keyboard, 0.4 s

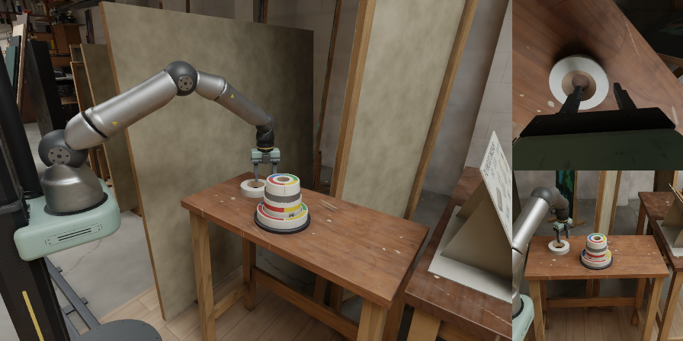R 35 447 1079, 1 100 0, 100 -1 9, 59. Base. Camera 502, 0 36 93, 100 0 0

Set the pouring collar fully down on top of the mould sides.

> d2 f28 j1
